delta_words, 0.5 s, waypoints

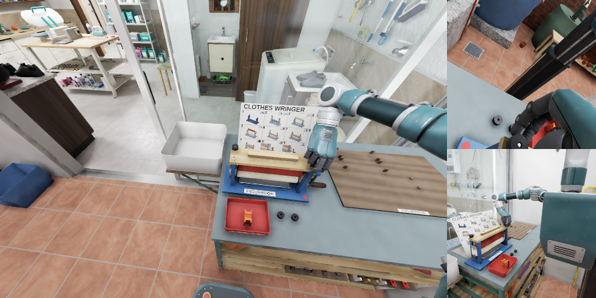R 315 424 332, 0 100 1, -29 1 -96, 18, tips 15 31 124, 24 64 125, 6 64 125, -10 40 63, -21 39 57. Base. Camera 622, 0 72 69, 100 0 0

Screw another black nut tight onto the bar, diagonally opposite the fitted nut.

R right 1 up 1 near 1 tipnear 1 cw 62 tipleft 1 close 16t503522492i498488496m500489495r500500495l500500496 B500500500
